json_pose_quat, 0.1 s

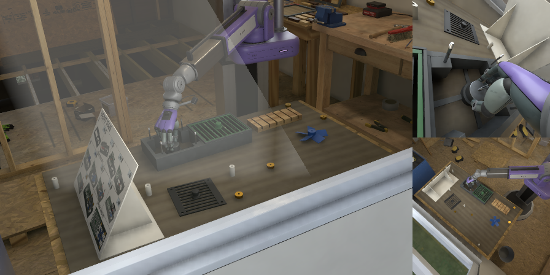R 589 -547 48, 0 1 -100, 82 -57 0, 40, tips 15 19 122, 24 75 123, 6 72 123, -8 29 64, -17 31 57. Base. Camera 2057 -758 870, -85 20 -48, 27 96 -7
{"arm": {"position": [0.589, -0.547, 0.048], "rotation": [0.004, -0.887, -0.462, -0.002], "gripper": 0.040, "thumb": [0.015, 0.019, 0.122], "index": [0.024, 0.075, 0.123], "middle": [0.006, 0.072, 0.123], "ring": [-0.008, 0.029, 0.064], "little": [-0.017, 0.031, 0.057]}, "base": [0.000, 0.000, 0.000]}

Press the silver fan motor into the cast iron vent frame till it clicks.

{"arm": {"position": [0.589, -0.547, 0.053], "rotation": [0.004, -0.887, -0.462, -0.001], "thumb": [0.015, 0.018, 0.122], "index": [0.024, 0.076, 0.123], "middle": [0.005, 0.073, 0.123], "ring": [-0.009, 0.029, 0.064], "little": [-0.016, 0.031, 0.058]}}
